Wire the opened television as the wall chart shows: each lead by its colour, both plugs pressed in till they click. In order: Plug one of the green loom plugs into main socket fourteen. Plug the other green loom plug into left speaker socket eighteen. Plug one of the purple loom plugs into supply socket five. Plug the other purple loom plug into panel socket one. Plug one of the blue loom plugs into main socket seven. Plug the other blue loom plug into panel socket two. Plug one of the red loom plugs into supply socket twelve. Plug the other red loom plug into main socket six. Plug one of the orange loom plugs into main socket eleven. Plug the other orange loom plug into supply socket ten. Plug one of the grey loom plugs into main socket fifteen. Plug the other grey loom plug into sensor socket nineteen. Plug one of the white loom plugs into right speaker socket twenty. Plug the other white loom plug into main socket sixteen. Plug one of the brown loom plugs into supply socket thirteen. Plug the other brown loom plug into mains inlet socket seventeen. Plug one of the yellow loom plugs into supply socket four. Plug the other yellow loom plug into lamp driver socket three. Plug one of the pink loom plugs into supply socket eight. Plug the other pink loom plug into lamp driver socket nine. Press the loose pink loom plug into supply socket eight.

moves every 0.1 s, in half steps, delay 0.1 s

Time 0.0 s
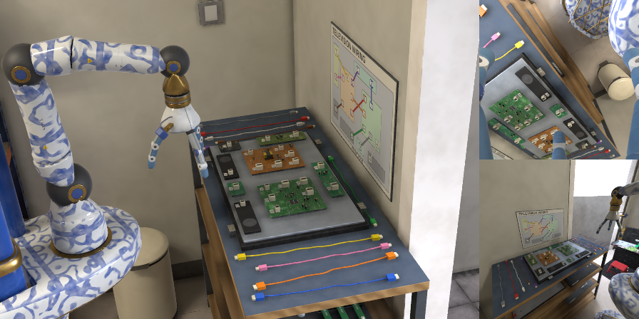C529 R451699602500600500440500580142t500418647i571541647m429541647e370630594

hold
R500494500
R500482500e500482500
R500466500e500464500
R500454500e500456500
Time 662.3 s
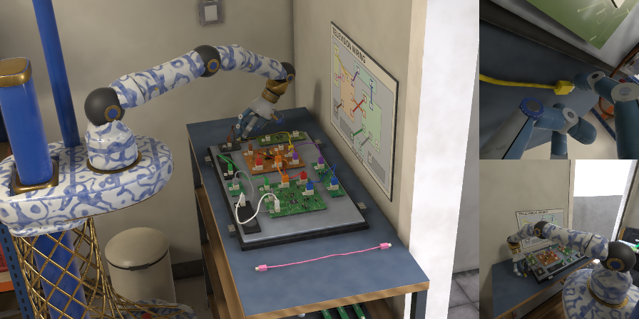C529 R485765755443581487421442480038t500528603i523513647m477513646e460682719

hold
hold
hold
Ri492495502m508495502
hold
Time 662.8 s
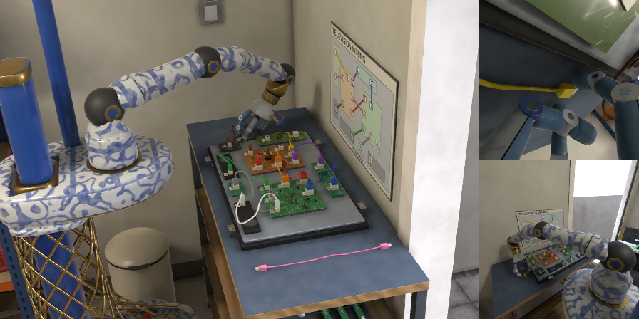C529 R485766755444582487421442480037t500528603i522513647m478513647e460682719

Ri492495501m508495501
Ri489494499m510494499
Ri489494498m511494498
Ri490494499m510494499
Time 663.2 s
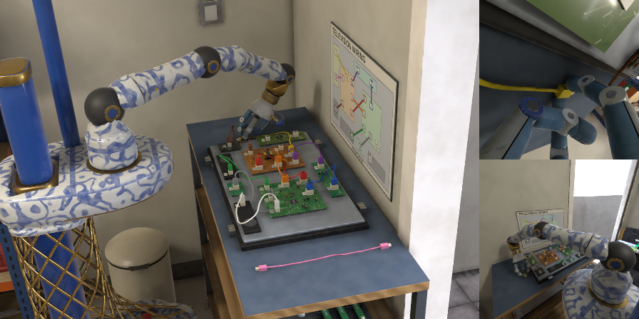C529 R485765755444581487421442480025t500528603i514508649m486508649e460682719

Ri488493497m511494497
Ri488493496m512493496
Rm512494495
hold
hold
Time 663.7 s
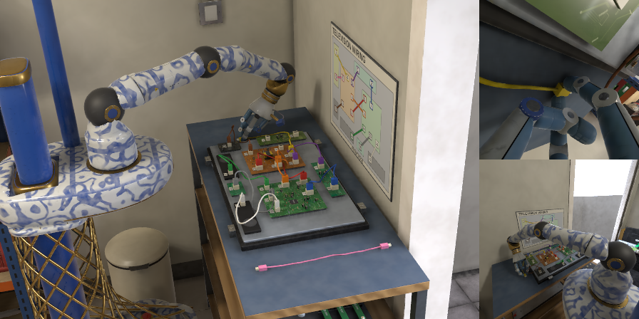C529 R485765755443581487421442480023t500528603i513507651m487507651e460682719

R501492501
R501478501i488494495
R500466500i488498495m511498496
R499466499i489500496m511500496
R499480499
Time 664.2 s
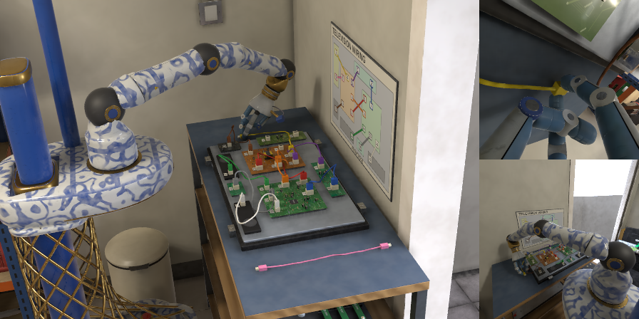C529 R485760755444582487421442480021t500528603i513503650m487504650e460679719

hold
hold
hold
R501492499499506499500
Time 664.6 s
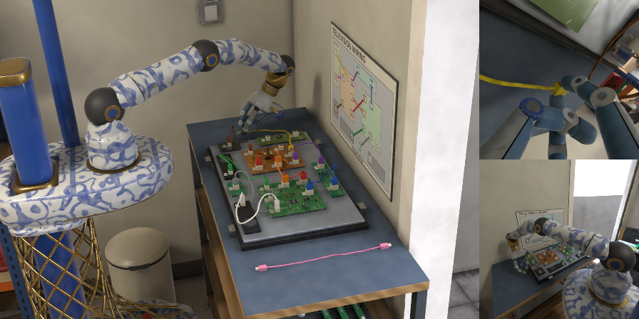C529 R485758755444582487421442480021t500528603i513504650m487504650e459677719

R504484498496514496500
R507468495490526493500
R508454494486538492500
R510444493481550491500
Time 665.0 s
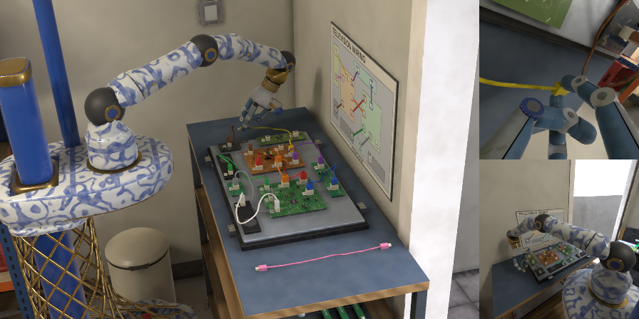C529 R486753755445583491417444496021t500528603i513504650m487504650e459672717

R511438491478556491500
R511436491480558492500e481442488
R511438491481560494500
R512446492481560497500
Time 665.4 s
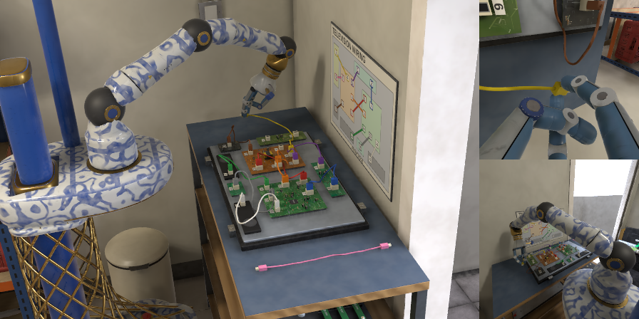C529 R489740753449586501421452539021t500528603i513504650m487504650e456659714

R514456491482558499500
R514468491482558499500
R511480491483558501500
R512486490483556504500
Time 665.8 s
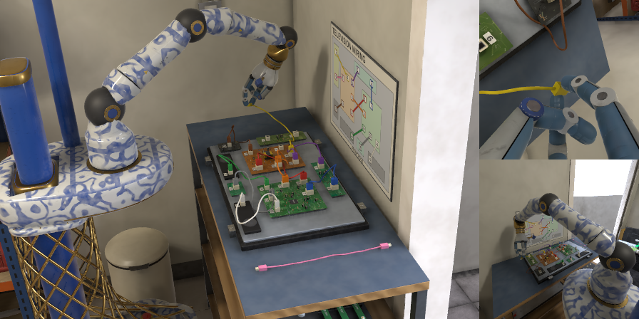C529 R492731752452587511448462576021t500528603i513504650m487505650e453651711

R514492491485558505500
R514494491486558506500
R512492490488556508500e493486496
R512492490486558509500
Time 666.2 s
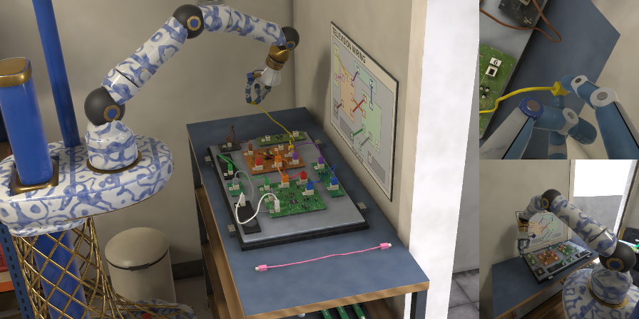C529 R495729750456587522488470595021t500528603i513504650m487505650e452647708

R514492491488558510500
R514492491489558512500
R514494491488558513500
R514494491488556516500
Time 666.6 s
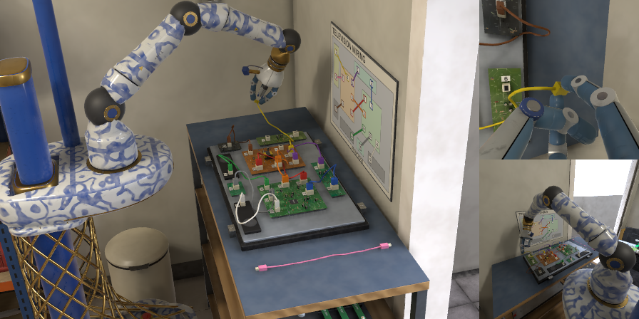C529 R498727748460586532533481592021t500528603i513504650m487505650e450644707

R512492490489556517500
R512492490491556519500
R512494492492556520500
R514494491492554520500e497498497
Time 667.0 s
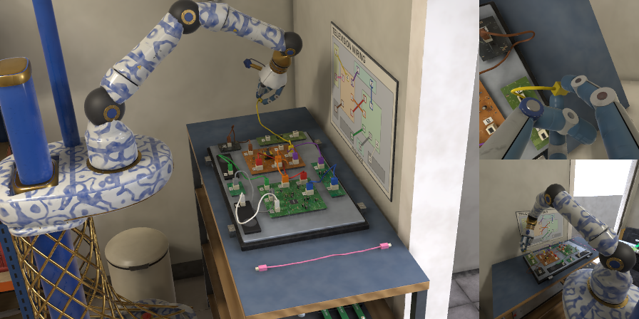C529 R501726747464583542571496570021t500528603i513504650m487505650e450642705

R512494490493554523500e497498497
R512492492494554524500e500496494
R514494491494554527500
R515496489496554529500
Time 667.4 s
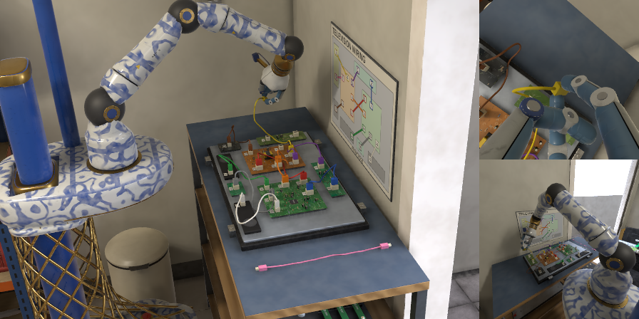C529 R504724745469580551593514534021t500528603i513504650m487505650e450641704

R515500489496554529500
R516504488496552531500
R516506488497550533500
R519508488499550534500
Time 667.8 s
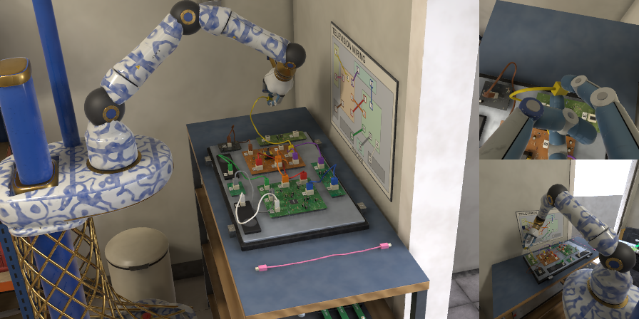C529 R508725743473575560593538495021t500528603i513504650m487505650e451642702

R516508488499548534500
R516508488499548534500
R519508488499548537500e511514497
R518510489500546538500
